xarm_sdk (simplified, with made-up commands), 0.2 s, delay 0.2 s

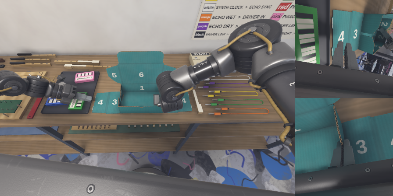R 528 -25 32, 63 9 -77, 14 -99 0, 3. L 464 349 50, 25 -73 -64, -6 -67 74, 5. Base. Head 7 55. Camera 121 9 598, 57 7 -82, 12 -99 0
right.set_servo_cartesian([527.7, -24.6, 32.2, -179.9, -39.4, 7.8])
right.set_gripper_position(19)
left.set_servo_cartesian([463.8, 349.4, 50.4, 131.0, -12.3, 8.5])
left.set_gripper_position(41)
base.move(0.0, 0.0, 0.0)
head.move(6.9, 54.9)

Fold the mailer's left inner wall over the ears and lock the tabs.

right.set_servo_cartesian([528.8, -28.3, 40.8, -172.5, -38.7, 3.1])
right.set_gripper_position(0)
left.set_servo_cartesian([463.8, 365.1, 48.6, 132.1, -13.9, 7.6])
left.set_gripper_position(59)
